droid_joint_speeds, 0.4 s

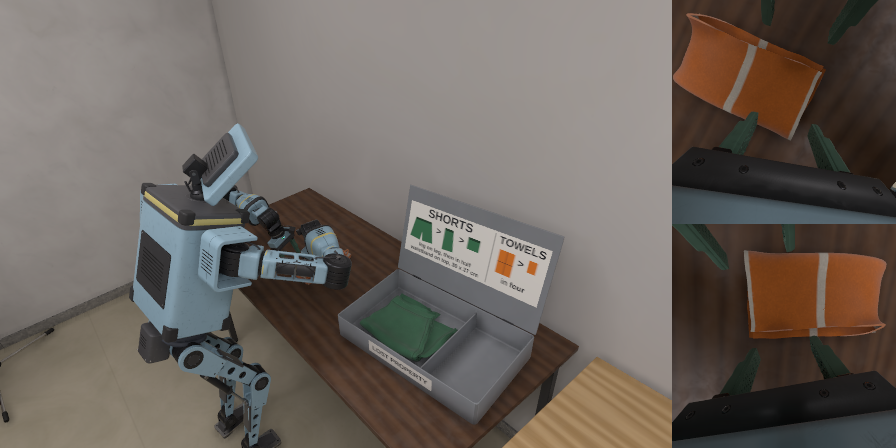R joints 94 44 -85 116 69 -73 -31, 455 -132 95, 14 24 -96, 96 20 19, 70. L joints 95 23 -92 115 56 -74 15, 423 -8 88, 23 -26 -94, -96 -21 -18, 70. Torso joints 429. Base. Camera -451 -1432 1267, 53 66 -53, 74 -67 -9

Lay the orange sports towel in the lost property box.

[-0.21, -0.04, 0.01, 0.23, -0.35, 0.06, 0.74, 0.37, 0.02, 0.06, -0.07, -0.07, 0.12, 0.17, -0.56, 0.36, 0.000, 0.000, 0.000, 0.000]
